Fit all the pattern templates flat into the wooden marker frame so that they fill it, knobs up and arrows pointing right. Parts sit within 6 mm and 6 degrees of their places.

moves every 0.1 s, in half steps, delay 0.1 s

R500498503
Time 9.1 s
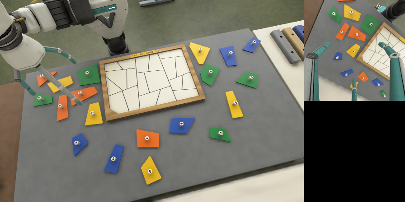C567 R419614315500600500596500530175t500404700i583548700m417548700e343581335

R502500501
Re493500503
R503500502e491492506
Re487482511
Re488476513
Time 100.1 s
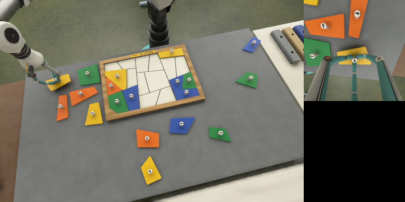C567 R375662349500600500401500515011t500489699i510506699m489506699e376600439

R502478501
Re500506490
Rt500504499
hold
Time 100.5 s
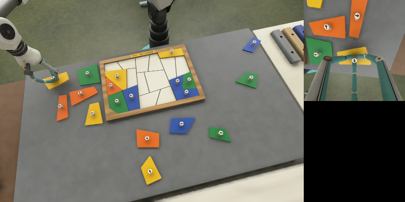C567 R375660349500600500401500515011t500489699i510506699m489506699e376599438

R500496503
Ri494497498m506497498
hold
Rt500504499i494496498
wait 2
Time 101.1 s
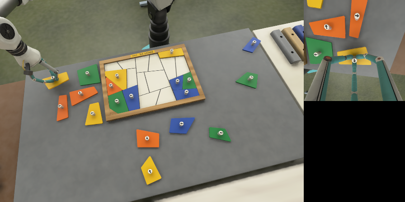C567 R375660349500600500401500515010t500489699i510506699m489506699e376599438

R502498504t500505499
Rm507496498
Ri493496498
R500496503
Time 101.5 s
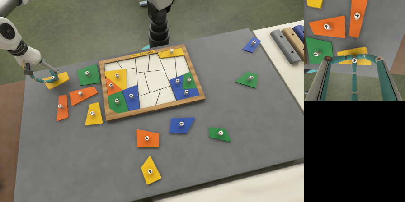C567 R375660349500600500401500515010t500489699i510506699m489506699e376600439

hold
R508492503499498502500
R518486506499496502500
R543480509500490500500
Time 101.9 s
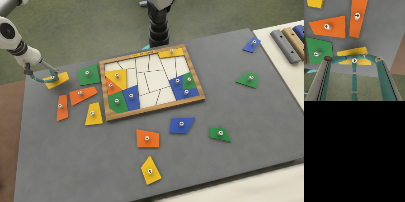C567 R376659349500600500401500515010t500489699i510506699m489506699e376599439

R578476515500482500500e501484498
R614478521500474500500e503474500
R641484523500468500500
R654492526501466498500
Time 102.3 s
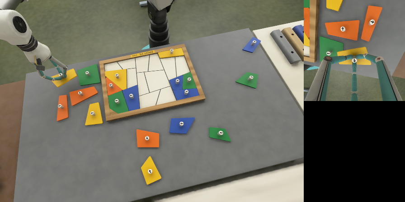C567 R392656352499600500400499502010t500489699i510506699m489506699e377596440

R659498526501464498500
R659498526501464498500e502508457
R658498528501464498500e504512444
R659498526500464497500e508516427
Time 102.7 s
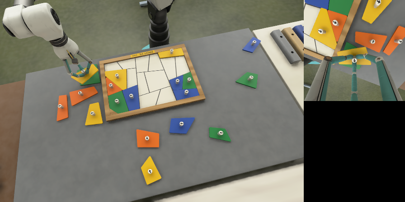C567 R419656356499600500402499480010t500489699i510506699m489506699e377596434

R659498526501464498500
R660498527501462498500
R659498529501462498500
R658498528501464498500e536520375
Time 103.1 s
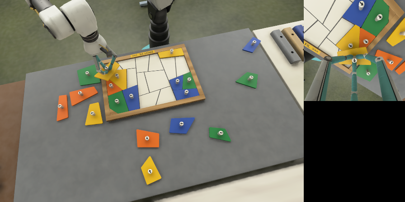C567 R446656360499600500409499459010t500489699i510506699m489506699e380597417

R658498528501464498500e552528360
R659498526501464498500
R660498527501464498500
R659498529500464497500
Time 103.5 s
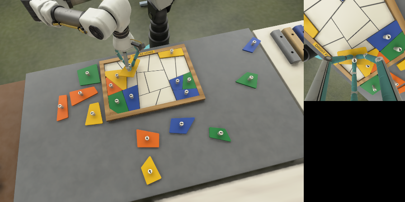C567 R473656364499600500419499441010t500489699i510506699m489506699e392602390

R659498529500464497500
R659498529500462500500e645534358
R659496529500464500500e657528372
R658496528500464500500e665516392
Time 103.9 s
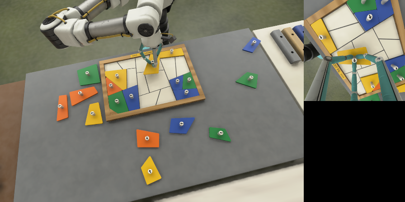C567 R500656368499600500434500425010t500489699i510506699m489506699e417608364

R655498528498464499500e662516413
R637502525500468497500e639504438
R610512523500474497500e604490462
R571520514501484498500e560486482
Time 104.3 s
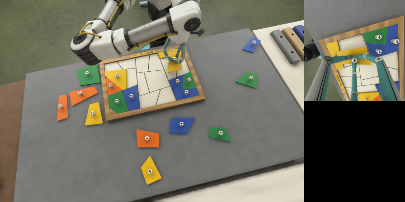C567 R525657372499600500450500414010t500489699i510506699m489506699e443609351

R537528510e524490495
R514530505498496499500e500504500
R503524502
R500512503
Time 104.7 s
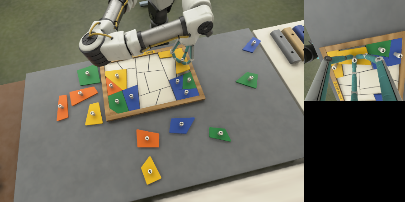C567 R529662373499600500453499412010t500489699i510506699m489506699e447608350

R500504503
hold
hold
hold
R499500502500498500500
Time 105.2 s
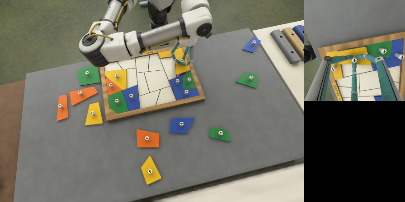C567 R529663372500600500453499412010t500489699i510506699m489506699e447609350

R498504499498496499500t500505498i493496497m507498498
R498508499
R500512500
R500512503
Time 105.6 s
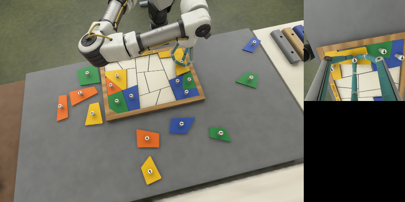C567 R529665372500600499455499411010t500490699i510506699m490507699e446609350

R502510504
R505506504
R506502505
R508500503
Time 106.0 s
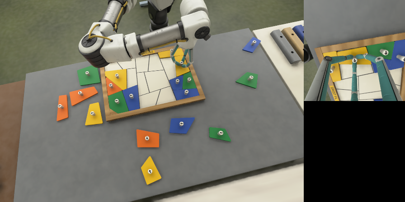C567 R530666372500600499455499411010t500490699i510506699m490507699e446610350

R505498504t500503499i494497498m505497498
Rt500501499i498499499m502499499
R502500504t500499500i501500500m499500500
Rt500499500i501501500m499501500
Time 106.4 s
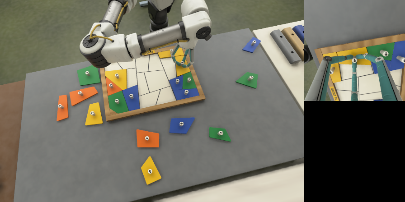C567 R530666372500600499455499411012t500489699i510507699m489507699e447610350

Rt500498500i502501500m498501500
Rt500497500i502501500m498501500
Rt500494500i505503500m496503500
Rt500493500i506503500m495503500
Rm496502500
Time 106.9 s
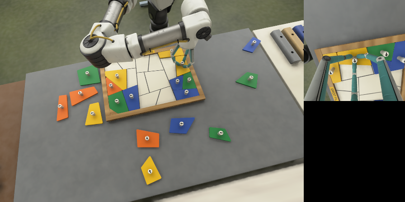C567 R530667372500600499455499411021t500484699i514509699m485509699e447610350

Rt500497501
R500494503
R500478503
R502460504
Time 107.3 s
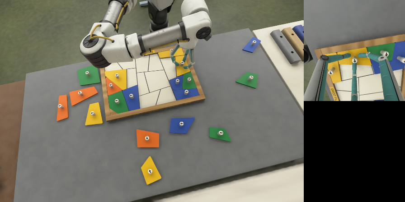C567 R530667372500600499455499411029t500479700i518511699m482510699e447610350

R509448504500502500500
R525448510500508500500
R555464520500516500500
R588480532500526500500e596480483
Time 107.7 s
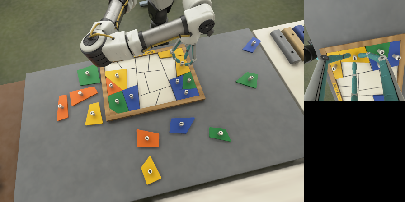C567 R532659373500600499453499412029t500479700i518511699m482510699e452607348

R619492544500534500500e622466485
R638496551500540500500e642464492
R649498554500544500500e652472502
R651500555500544500500
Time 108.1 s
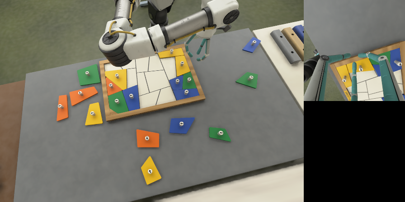C567 R552657379500600500436499423029t500479700i518511699m482510699e477602346

R652498553500546497500
R651496555500544497500
R651496555500544497500
R651498555500544497500
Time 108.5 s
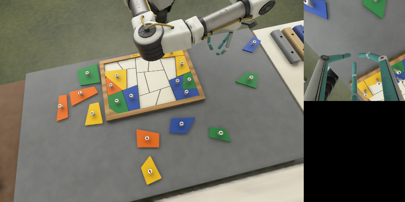C567 R578657388499600500418499443029t500479700i518511699m482510699e503599352

R649500554500544497500
R649498554500544497500
R649500554500544497500
R643502552498542499500
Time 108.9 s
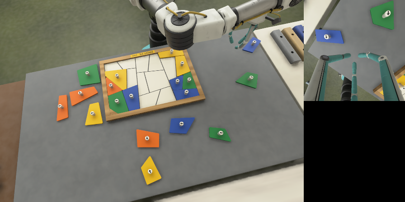C567 R604657397499600501406499466029t500479700i518511699m482510699e527598363

R625512546498538499500
R597518536500530497500
R561520522500518497500
R532516511500510497500
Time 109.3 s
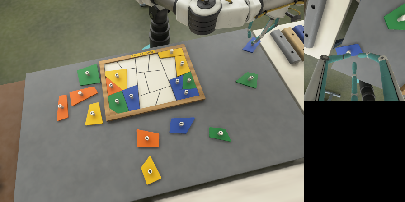C567 R625660404499600501401499487029t500479700i518511699m482510699e542598376

hold
hold
hold
hold
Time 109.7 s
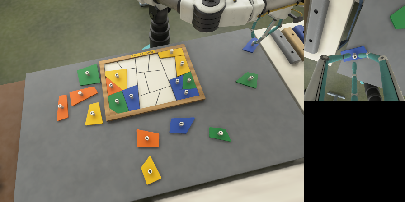C567 R627662405500600501401500489029t500479700i518511699m482510699e543599377

hold
hold
R499500502
hold
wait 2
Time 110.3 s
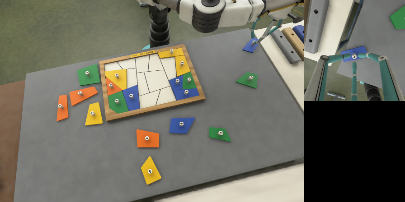C567 R627662405500600501401500489029t500479700i518511699m482510699e543599377

R499514504498500499500
R498530506
R498540506
R499536504t500504500i498499500m502499500
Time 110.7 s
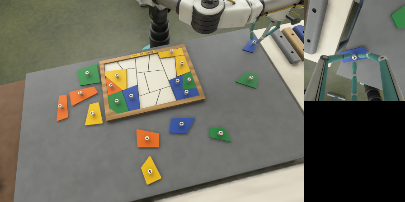C567 R627666405500600500401500489029t500479700i518511699m482510699e542601376

R500522503t500506500i493496500m504497500
R500512503t500506500i492495500
Rt500506500i496497500m504497500
Ri497498500m504498500
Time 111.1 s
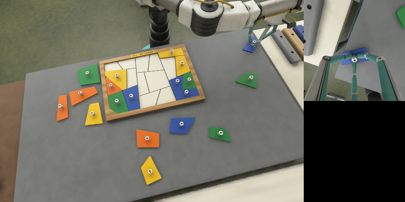C567 R627669405500600500401500489015t500486700i511507699m486508699e542603376

R500494503t500501500i500499500m501500500
R500488503t500505498i494496498m506497498
R500474503m505497498
R499462504
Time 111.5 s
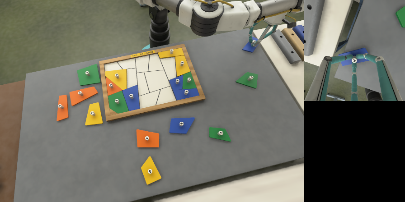C567 R627668405500600500401500489011t500489699i510505699m489507699e542602376

R499454504
R499456504i494497498m505497498
R500466503
R500478503
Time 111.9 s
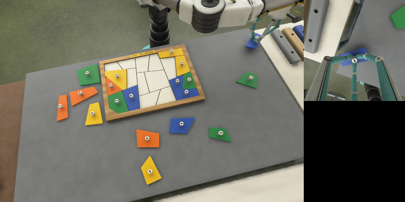C567 R627661405500600500401500489010t500489699i510505699m489507699e543598377

hold
hold
Rt500504499i494497498
Rm506497498
hold
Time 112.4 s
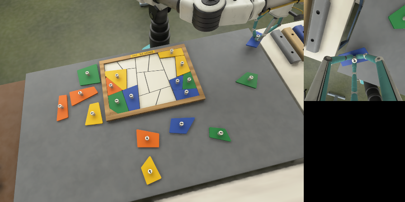C567 R627660405500600500401500489010t500489699i510505699m489507699e543598377

R499496502i493497498m506496498
R488490499500498500500t500505499
R475484494500496500500i493496498
R442478485500492500500
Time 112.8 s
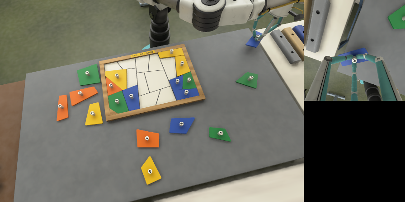C567 R625659405500600500401500488010t500490699i509506699m489506699e541597376

R410476474500488500500t500505498i493496497m507496497
R378482464500484500500m506497498
R360490458500480500500t500504498
R351496456499480502500m507496497
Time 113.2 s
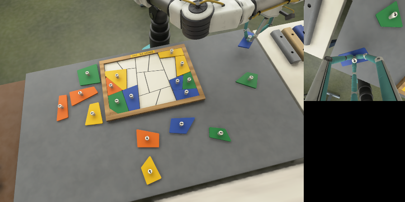C567 R608656399501600500402501480010t500490699i509505699m489507699e526597363

R350498455500478503500
R348498457500480503500
R348498457500480503500
R348498457500480503500
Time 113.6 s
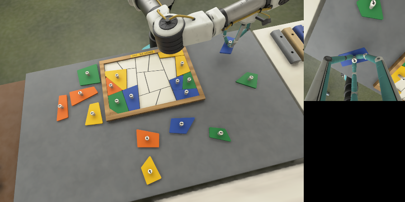C567 R582656391502600499405501468010t500489699i509505699m489506699e503599352

R351498456500478503500
R351498456500478503500e347510476
R351498456500478503500e342510487
R351496456500480503500e334508498
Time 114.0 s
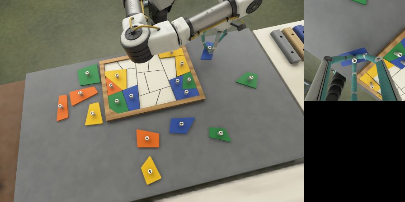C567 R556656383501600500410501456010t500489699i509505699m489506699e477601346

R351496456500480503500
R351498456500480503500
R351498456500480503500
R351498456500478503500
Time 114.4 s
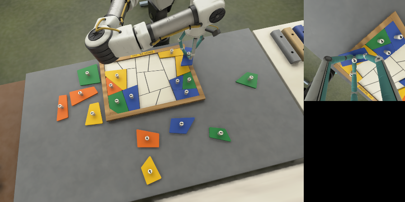C567 R530656375501600500416501446010t500489699i509505699m489506699e447603350

R350498458499478502500
R350496458499478502500
R351496456499480502500
R351496456500480503500
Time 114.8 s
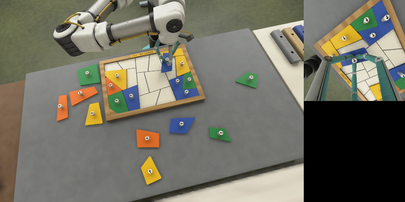C567 R505656367501600500423501436010t500489699i509505699m489506699e418605363

R351498456500480503500
R355498459499480502500
R362498459499480502500e395498621
R386506467499484502500e420502603
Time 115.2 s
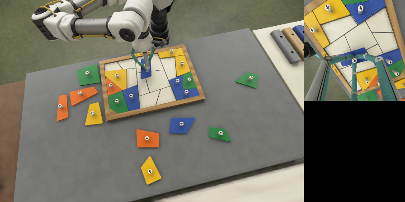C567 R479656360501600500432501427010t500489699i509505699m489506699e396604384

R413514474499488502500e449506577
R451526486499492502500
R476530495
R493526500
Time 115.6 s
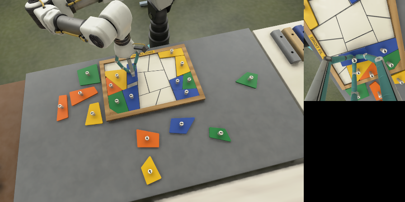C567 R468660356500600500436500423010t500489699i509505699m489506699e389605394

R499518502
hold
Rt500505499i492496497m507497498
hold
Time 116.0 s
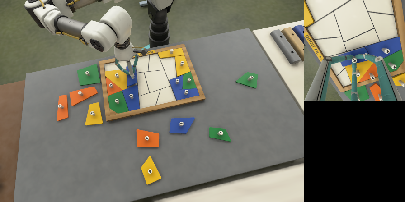C567 R467662356500600500436500423010t500489699i509505699m489506699e389605395

hold
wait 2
R503496502
hold
hold
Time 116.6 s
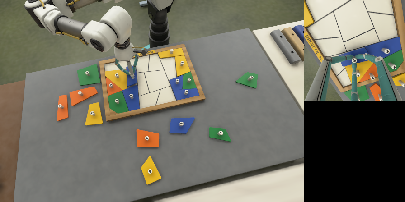C567 R467662356500600500436500423010t500490699i509505699m489506699e389605395

hold
R501504506500502500500
R501510506501504498500
R501514506
R499514504
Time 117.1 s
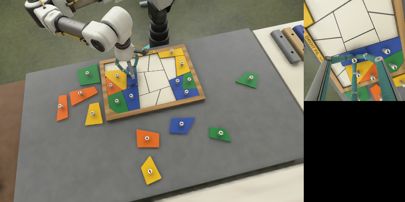C567 R468663356501600500435500424010t500490699i509505699m489506699e389605395

R499512504
R500510503
R498506499
R496502495
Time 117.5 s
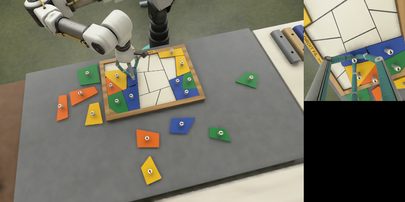C567 R468666356501600500435501424010t500490699i509505699m489506699e388605396

R495498494
R496498495t500503499i494497498m505497499
R498498499t500501499i498499499m502499499
Rt500499500i501500500m500501500
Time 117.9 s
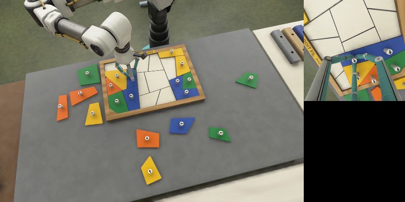C567 R467666355501600500435501424010t500489699i509505699m488506699e388605396

Rt500499500i501501500m499501500
Rt500498500i502501500m498501500
R500498503t500498500i502502500m498501500
Rt500494500i506503500m495503500
R500498503t500493500i506504500m495503500
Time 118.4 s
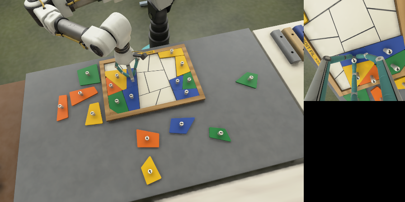C567 R467667355501600500435501424018t500485699i513507699m485508699e388605396

Ri505503500m497502500
hold
R500490503t500499500
R500474503
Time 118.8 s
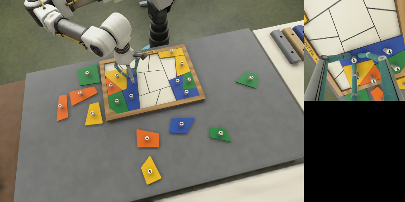C567 R467667355501600500435501424028t500480699i517510699m482510699e388605396

R504458501
R510448497500504500500
R525452486500508500500
R550466469500516500500
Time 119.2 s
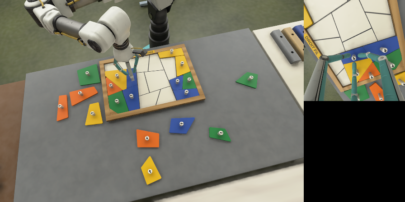C567 R468659354501600500433501426028t500479699i518510699m482510699e390605393

R576484449499524502500
R601494432499532502500
R615498423499536502500
R620498419500538500500
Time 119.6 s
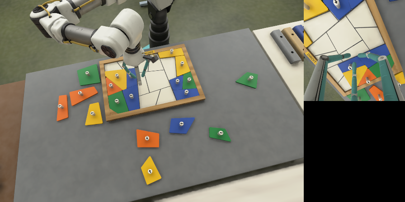C567 R483657343500600500422500438028t500479699i518510699m482510699e403605376

R621498418500538500500e608502405
R621498418498538499500e613496416
R621496418497540500500
R622496420497540500500
